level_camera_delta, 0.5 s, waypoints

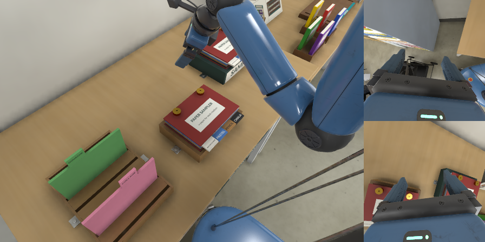R 17 417 570, -32 86 40, 26 -33 91, 94. L -172 370 -180, -64 76 -7, 54 51 67, 94. Base. Camera 611, 1 81 59, 100 -2 0

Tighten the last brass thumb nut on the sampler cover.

R493489508507500505500 B500500500
